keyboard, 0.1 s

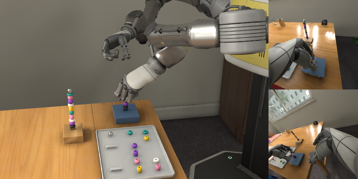R -64 478 1306, 15 53 -83, -98 0 -18, 15, tips 16 29 122, 18 73 123, 7 47 80, -11 44 71. L -31 543 1116, -29 88 38, 75 -4 66, 2, tips 17 -37 123, 19 -64 124, 7 -48 73, -11 -45 65. Base. Camera 617, 0 42 91, 100 0 0

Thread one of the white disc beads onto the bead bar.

L> x2
